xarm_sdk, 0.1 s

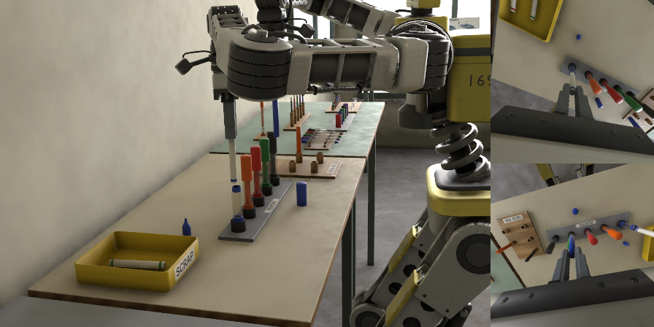R 354 -48 262, 0 0 -100, 3 100 0, 12. L 397 166 218, 1 0 -100, 20 -98 0, 12. Base. Camera 73 1201 464, 27 -92 -28, -96 -26 -5
right.set_servo_cartesian([354.0, -47.9, 262.4, -180.0, -0.2, 178.5])
right.set_gripper_position(90)
left.set_servo_cartesian([397.1, 166.2, 218.0, 179.7, -0.4, 11.5])
left.set_gripper_position(89)
base.move(0.0, 0.0, 0.0)

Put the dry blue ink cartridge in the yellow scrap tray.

right.set_servo_cartesian([354.5, -39.3, 262.4, -180.0, -0.2, 178.5])
right.set_gripper_position(0)
left.set_servo_cartesian([408.8, 192.1, 236.0, 179.5, -5.1, 10.5])
left.set_gripper_position(0)
